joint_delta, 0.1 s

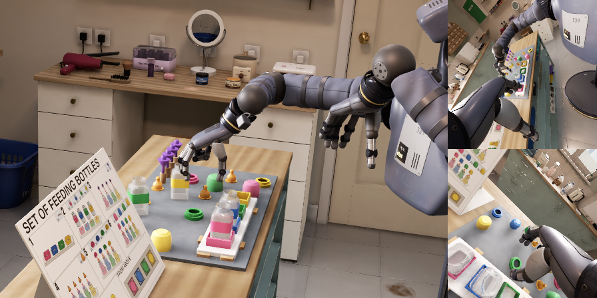R joints 82 48 -78 114 51 -92 79, 555 -205 147, -1 -1 -100, 95 -30 0, 62, tips 15 8 124, 24 85 126, 6 85 125, -10 40 63, -21 40 58. L joints 95 64 -55 115 127 -90 -21, 370 199 342, 0 0 -100, -9 100 0, 96, tips 15 12 123, 21 -106 124, 4 -106 125, -13 -107 122, -28 -104 102. Torso joints 661. Camera 1022 1429 784, -29 -91 -32, -96 28 7

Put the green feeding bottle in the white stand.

R489526509417512612358501t500500500i500500500m500500500r500500502l500499501
